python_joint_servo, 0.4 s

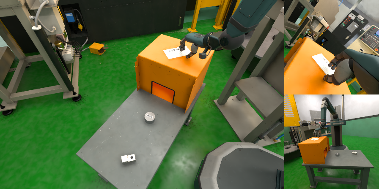R joints 28 49 118 -45 0, 574 -257 275, 32 -17 -93, 82 -44 36, 28, tips 15 24 125, 21 68 125, 4 68 125. Torso joints 487. Camera 402 385 722, 36 -54 -76, -85 -52 -4
arm.servo_j([0.490, 0.851, 2.068, -0.790, 0.000])
arm.gripper.move(0.028)
arm.move_thumb(0.015, 0.024, 0.125)
arm.move_index(0.021, 0.068, 0.125)
arm.move_middle(0.004, 0.068, 0.125)
torso.move(0.487)

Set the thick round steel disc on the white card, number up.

arm.servo_j([0.491, 0.737, 2.064, -0.484, 0.000])
arm.move_thumb(0.015, 0.025, 0.125)
arm.move_middle(0.005, 0.069, 0.125)
